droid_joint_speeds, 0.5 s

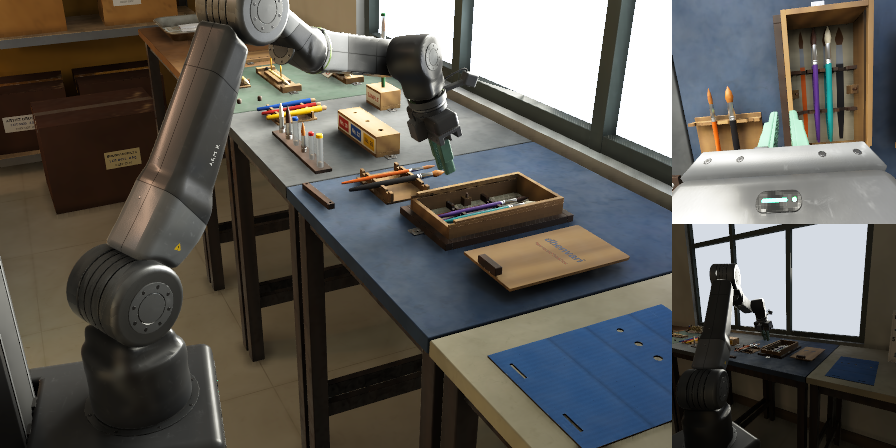R joints -37 43 62 -9 59 31, 644 317 85, 30 5 -95, 17 -99 0, 15. Torso joints 281. Base. Camera 158 -925 617, 19 88 -44, 97 -22 -2

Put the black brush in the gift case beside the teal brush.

[-0.42, -0.15, 0.65, -1.00, -0.72, 1.22, 0.86, 0.000, 0.000, 0.000, 0.000]
